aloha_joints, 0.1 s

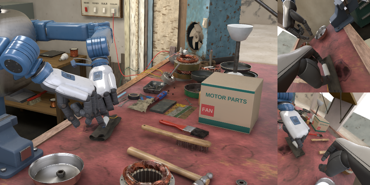R joints -46 112 43 79 135 -52 -32, 770 -561 1023, 3 18 -98, 88 47 11, 3, tips 21 49 176, 22 85 178, 9 62 106, -14 58 93, -31 55 85. L joints 93 -7 -89 65 83 -56 -6, 753 -344 933, 21 9 -97, -22 97 4, 30, tips 20 -32 177, 22 -104 178, 9 -64 89, -14 -61 79, -31 -60 72. Torso joints 240. Camera 1200 -1400 1452, -27 90 -34, 96 28 0
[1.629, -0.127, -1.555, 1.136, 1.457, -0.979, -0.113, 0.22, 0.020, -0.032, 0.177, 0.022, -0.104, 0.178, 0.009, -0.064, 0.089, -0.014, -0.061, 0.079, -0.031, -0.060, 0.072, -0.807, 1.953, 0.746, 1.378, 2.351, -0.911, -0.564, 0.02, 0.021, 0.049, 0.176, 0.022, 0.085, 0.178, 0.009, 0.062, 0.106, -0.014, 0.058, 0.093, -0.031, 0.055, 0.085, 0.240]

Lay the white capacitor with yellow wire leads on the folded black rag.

[1.628, -0.129, -1.580, 1.151, 1.405, -0.971, -0.006, 0.11, 0.021, -0.045, 0.175, 0.022, -0.091, 0.176, 0.009, -0.063, 0.089, -0.014, -0.061, 0.079, -0.031, -0.060, 0.072, -0.808, 1.954, 0.746, 1.377, 2.351, -0.911, -0.565, 0.02, 0.021, 0.049, 0.176, 0.022, 0.085, 0.178, 0.009, 0.062, 0.106, -0.014, 0.058, 0.093, -0.030, 0.056, 0.085, 0.240]
